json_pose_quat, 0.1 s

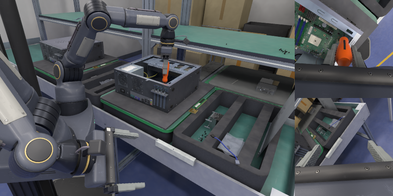R 351 -385 307, 83 32 -47, 5 -87 -50, 110. L 532 154 328, -3 -7 -100, -27 -96 7, 32. Camera 334 -728 672, 11 87 -49, 99 -12 2
{"right": {"position": [0.351, -0.385, 0.307], "rotation": [0.239, -0.850, 0.098, -0.458], "gripper": 0.110}, "left": {"position": [0.532, 0.154, 0.328], "rotation": [0.036, 0.990, -0.136, -0.008], "gripper": 0.032}}

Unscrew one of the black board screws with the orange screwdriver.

{"right": {"rotation": [0.239, -0.850, 0.098, -0.459]}, "left": {"position": [0.532, 0.155, 0.329], "rotation": [0.039, 0.936, -0.349, -0.003], "gripper": 0.000}}
